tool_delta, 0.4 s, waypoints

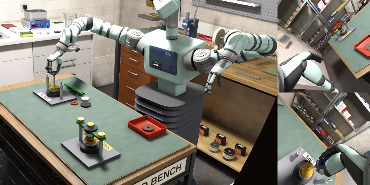R -388 616 1617, -1 100 -1, -74 -2 -67, 18, tips 13 24 104, 20 54 105, 5 55 105. L 333 485 1225, 0 100 0, 65 0 76, 81, tips 13 10 103, 18 -89 104, 3 -90 105. Camera 767, 3 40 92, 100 -7 0

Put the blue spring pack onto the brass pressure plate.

R500500505500500500485t501510497i500496499m500494498 L500500500
